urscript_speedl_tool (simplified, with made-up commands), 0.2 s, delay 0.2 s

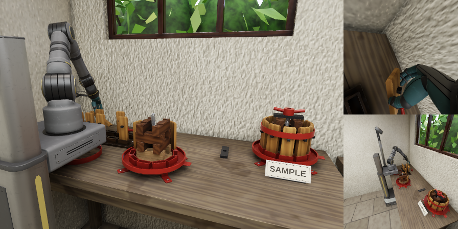R -422 344 1293, 16 97 -19, 9 18 98, 37, tips 12 13 104, 21 63 105, 6 61 106. Base. Camera 444, 0 26 97, 100 0 0

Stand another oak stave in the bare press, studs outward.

speedl(in_tool([0.034, -0.036, -0.046, 0.09, 0.66, -1.08]), a=5)
rq_move(184)
set_thumb([0.000, 0.000, 0.000])
set_index([0.000, 0.000, 0.000])
set_middle([0.000, 0.000, 0.000])
set_base([0.000, 0.000, 0.00])
